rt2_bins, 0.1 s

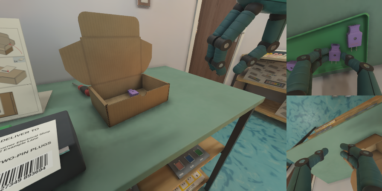R 397 -207 166, 20 8 -98, -1 100 8, 30, tips 0 -24 145, 12 23 146, -12 23 147. L 203 715 27, -4 13 -99, -100 -7 3, 29, tips 0 25 146, 12 -21 147, -12 -21 146. Base. Head -7 28. Camera 194 -11 220, 88 -10 -47, -12 -99 0

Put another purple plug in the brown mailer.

0 128 128 128 128 128 128 195 128 128 128 128 128 128 128 128 128 128 128 128 128 128 128 234 128 118 123 128 134 126 128 134 126 128 128 128 128 128
